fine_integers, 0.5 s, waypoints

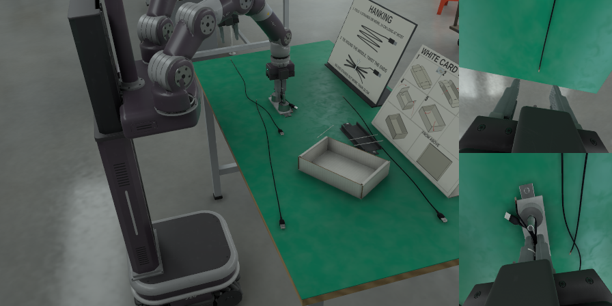R 473 48 50, -1 0 -100, -100 0 1, 8. L 410 548 107, 7 8 -99, -100 2 -7, 55. Base. Camera -40 -1393 838, 17 81 -56, 97 -25 -7
47330,4801,4975,22133,-22205,-64,798,41016,54821,10722,-21255,21683,64,5494,0,0,0

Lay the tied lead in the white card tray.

47265,4853,9784,22183,-22246,-104,809,41002,54839,10717,-21255,21683,72,5494,-9,-2,1
